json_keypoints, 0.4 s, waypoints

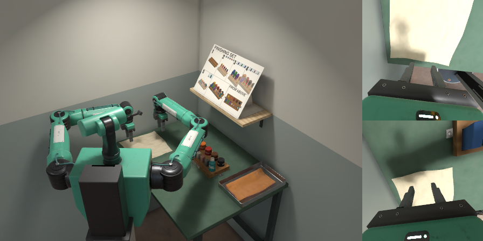R 741 -146 116, 0 0 -100, -86 -52 0, 46. L 628 42 114, 0 0 -100, -86 -51 0, 46. Base. Camera -1059 -337 1321, 84 3 -54, 3 -100 -1
{"right": {"points": [741.2, -146.3, 236.1, 769.1, -128.9, 116.1, 712.8, -163.0, 116.1]}, "left": {"points": [627.6, 42.6, 234.5, 599.4, 25.3, 114.5, 656.0, 58.7, 114.4]}, "base": [0.0, 0.0, 0.000]}

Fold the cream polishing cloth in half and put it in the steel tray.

{"right": {"points": [744.5, -142.8, 132.5, 772.3, -125.6, 12.4, 715.7, -159.2, 12.6]}, "left": {"points": [628.6, 48.5, 135.1, 601.0, 31.2, 15.1, 657.5, 64.7, 15.2]}}
